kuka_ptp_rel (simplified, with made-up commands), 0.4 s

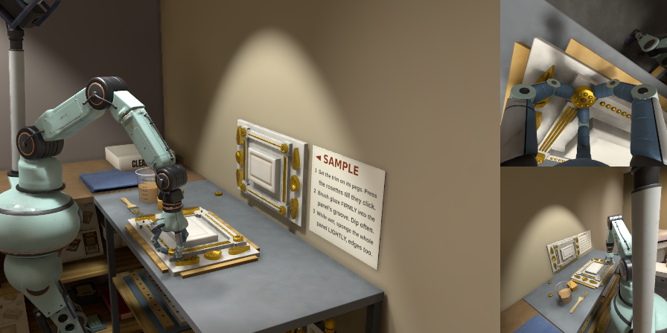R joints 58 51 86 6 41 -153, 295 -489 32, 0 1 -100, -2 100 1, 30, tips 0 -23 132, 20 11 132, -20 11 132. Torso joints 316. Base. Camera -225 -1932 755, 46 84 -27, 88 -48 1

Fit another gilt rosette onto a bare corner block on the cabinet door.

PTP_REL {A1 0.04, A2 0.06, A3 -0.03, A4 0.01, A5 -0.02, A6 -0.05}
GRIP(37.6)
SET_thumb({thumb_x 0.0, thumb_y -6.5, thumb_z 1.1})
SET_index({index_x 9.0, index_y 3.6, index_z 2.1})
SET_middle({middle_x -9.2, middle_y 3.6, middle_z 2.2})
